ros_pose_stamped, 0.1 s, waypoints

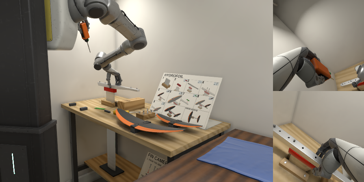R 696 -156 157, 1 -1 -100, 78 -62 1, 43, tips 14 21 134, 25 81 135, 7 80 136, -11 80 131. L 637 32 553, 38 -10 -92, -82 42 -39, 36, tips 14 -23 134, 25 -74 135, 7 -75 135, -11 -68 131. Base. Camera -829 -554 391, 97 14 -17, 15 -99 0
right_pose: {position: {x: 0.6958, y: -0.1559, z: 0.1574}, orientation: {x: 0.900, y: 0.435, z: 0.005, w: 0.005}}
right_gripper: {position: 0.0428}
right_thumb: {thumb_x: 0.0138, thumb_y: 0.0214, thumb_z: 0.1342}
right_index: {index_x: 0.0248, index_y: 0.0810, index_z: 0.1353}
right_middle: {middle_x: 0.0071, middle_y: 0.0798, middle_z: 0.1355}
right_ring: {ring_x: -0.0110, ring_y: 0.0799, ring_z: 0.1313}
left_pose: {position: {x: 0.6373, y: 0.0318, z: 0.5529}, orientation: {x: -0.516, y: 0.832, z: -0.145, w: 0.140}}
left_gripper: {position: 0.0358}
left_thumb: {thumb_x: 0.0140, thumb_y: -0.0225, thumb_z: 0.1342}
left_index: {index_x: 0.0249, index_y: -0.0740, index_z: 0.1350}
left_middle: {middle_x: 0.0070, middle_y: -0.0751, middle_z: 0.1350}
left_ring: {ring_x: -0.0113, ring_y: -0.0681, ring_z: 0.1306}
base: {forward: 0.0000, left: 0.0000, turn_left: 0.000}

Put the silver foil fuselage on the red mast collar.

right_pose: {position: {x: 0.6958, y: -0.1564, z: 0.1576}, orientation: {x: 0.901, y: 0.435, z: 0.005, w: 0.006}}
right_gripper: {position: 0.0466}
right_thumb: {thumb_x: 0.0136, thumb_y: 0.0186, thumb_z: 0.1342}
right_index: {index_x: 0.0248, index_y: 0.0831, index_z: 0.1353}
right_middle: {middle_x: 0.0071, middle_y: 0.0825, middle_z: 0.1355}
right_ring: {ring_x: -0.0110, ring_y: 0.0828, ring_z: 0.1312}
left_pose: {position: {x: 0.6373, y: 0.0320, z: 0.5539}, orientation: {x: -0.516, y: 0.832, z: -0.145, w: 0.141}}
left_gripper: {position: 0.0212}
left_thumb: {thumb_x: 0.0139, thumb_y: -0.0604, thumb_z: 0.1211}
left_index: {index_x: 0.0236, index_y: -0.0561, index_z: 0.1293}
left_middle: {middle_x: 0.0065, middle_y: -0.0610, middle_z: 0.1299}
left_ring: {ring_x: -0.0110, ring_y: -0.0664, ring_z: 0.1301}
base: {forward: 0.0000, left: 0.0001, turn_left: 0.000}
